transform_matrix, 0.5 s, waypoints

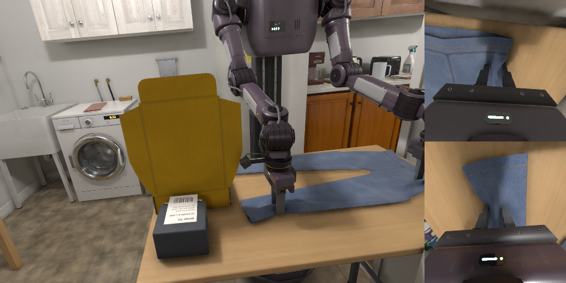R 567 -184 15, 0 0 -100, -100 1 0, 28. L 538 292 15, 0 0 -100, 100 -1 0, 27. Base. Camera 1115 -391 436, -93 7 -35, 10 99 -8
right matrix: -0.009 -1.000 0.005 0.567 -1.000 0.009 0.004 -0.184 -0.004 -0.005 -1.000 0.015; gripper: 0.028
left matrix: 0.015 1.000 0.002 0.538 1.000 -0.015 -0.003 0.292 -0.003 0.002 -1.000 0.015; gripper: 0.027
base: 0.000 0.000 0.000

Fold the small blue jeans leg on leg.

right matrix: -0.008 -1.000 0.001 0.558 -1.000 0.008 -0.003 -0.185 0.003 -0.001 -1.000 0.011; gripper: 0.014
left matrix: 0.015 1.000 0.002 0.529 1.000 -0.015 0.000 0.292 0.000 0.002 -1.000 0.010; gripper: 0.014
